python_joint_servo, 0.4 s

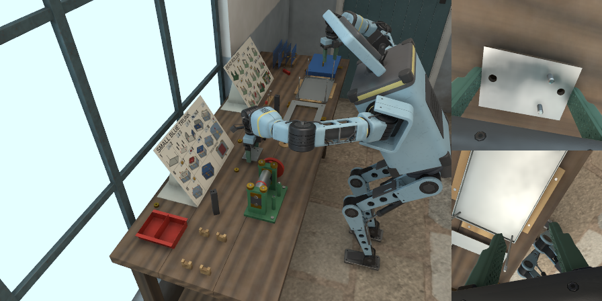R joints 155 79 -95 121 -70 109 93, 381 -393 205, 0 0 -100, -75 -67 -1, 52. L joints 133 44 -110 84 99 -78 -141, 591 296 21, 0 0 -100, 1 -100 0, 100. Torso joints 321. Base. Camera 133 1520 1083, 34 -70 -62, -92 -38 -7
right.servo_j([2.708, 1.385, -1.659, 2.106, -1.230, 1.909, 1.618])
right.gripper.move(0.052)
left.servo_j([2.316, 0.760, -1.913, 1.471, 1.719, -1.364, -2.458])
left.gripper.move(0.100)
torso.move(0.321)
base.move(0.000, 0.000, 0.000)

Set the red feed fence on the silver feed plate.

right.servo_j([2.642, 1.302, -1.667, 1.873, -1.388, 1.872, 0.905])
right.gripper.move(0.034)
left.servo_j([2.455, 0.847, -1.896, 1.585, 1.774, -1.481, -2.435])
left.gripper.move(0.088)
